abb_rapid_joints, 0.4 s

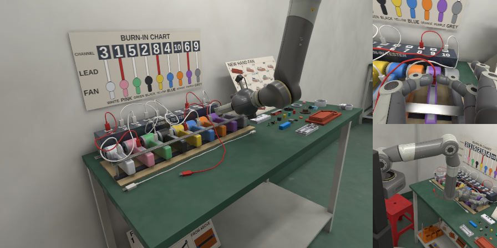R joints 55 71 11 108 -1 -77 99, 600 -411 97, 85 -40 -34, -41 -91 6, 5, tips 0 -16 157, 30 94 177, 0 12 161, -30 94 176. Torso joints 905. Base. Camera 325 423 341, 45 -83 -33, -89 -45 -7
MoveAbsJ [55.1,71.2,10.7,108.2,-1.0,-76.5,98.5], vmax, fine, tool0;
g_MoveTo 4.7;
Set_thumb [0.0,-16.0,157.5];
Set_index [30.3,93.6,176.8];
Set_middle [0.0,12.0,161.2];
Set_ring [-30.3,93.8,176.3];
Set_torso [904.9];
Set_base [0.0,0.0,0.0];

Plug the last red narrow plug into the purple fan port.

MoveAbsJ [55.1,72.4,10.7,107.2,-1.1,-76.7,98.4], vmax, fine, tool0;
g_MoveTo 0.0;
Set_thumb [0.0,-11.0,154.5];
Set_index [30.3,93.4,176.9];
Set_middle [0.0,5.0,157.2];
Set_ring [-30.3,93.9,176.2];
